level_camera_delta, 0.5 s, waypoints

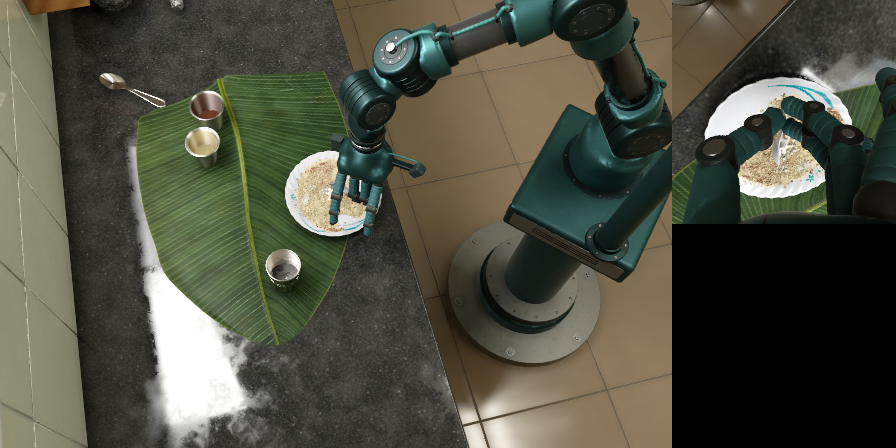R 85 1223 644, 6 98 -18, -44 -13 -89, 0, tips 0 -8 143, 35 77 146, 12 5 146, -12 5 146, -35 78 145. Camera 2195, 2 90 43, 100 -2 0

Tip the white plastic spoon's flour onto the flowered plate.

R499487499495503503500t500520489i500500500m500482491r500483491
